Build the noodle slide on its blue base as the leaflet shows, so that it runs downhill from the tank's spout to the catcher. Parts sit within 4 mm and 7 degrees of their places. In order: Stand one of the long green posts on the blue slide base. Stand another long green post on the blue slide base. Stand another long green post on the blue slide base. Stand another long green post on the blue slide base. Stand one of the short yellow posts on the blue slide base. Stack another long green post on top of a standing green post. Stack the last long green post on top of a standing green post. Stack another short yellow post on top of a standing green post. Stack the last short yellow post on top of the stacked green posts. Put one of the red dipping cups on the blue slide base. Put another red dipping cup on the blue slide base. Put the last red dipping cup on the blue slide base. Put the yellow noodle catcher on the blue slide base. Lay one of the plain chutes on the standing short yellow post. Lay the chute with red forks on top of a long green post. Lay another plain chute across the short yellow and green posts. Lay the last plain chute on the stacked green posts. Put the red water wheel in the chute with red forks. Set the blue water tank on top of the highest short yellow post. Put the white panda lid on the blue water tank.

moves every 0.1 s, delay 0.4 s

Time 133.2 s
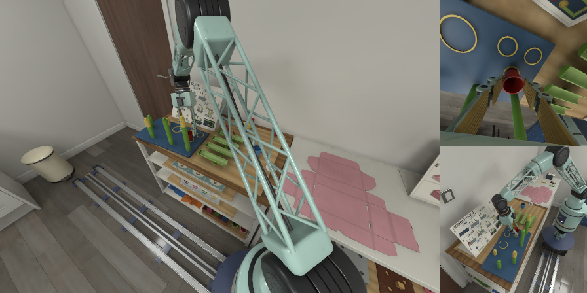C543 R451643437508593463597485481053e488504377 E480543

hold
hold
R500501500500500500520
hold
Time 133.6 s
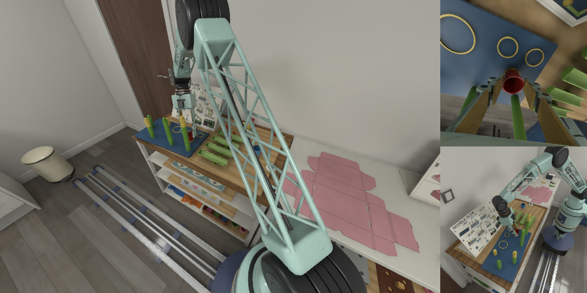C543 R451646437507593463597485481053e488505378 E480543

hold
hold
hold
hold
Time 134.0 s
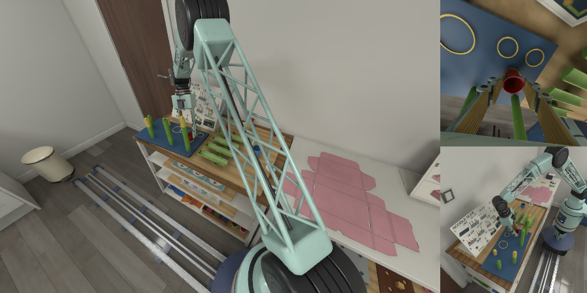C543 R451646437507593463597485481053e488506378 E480543

R500499500
R500493500
R500485500
R501474501501500500500
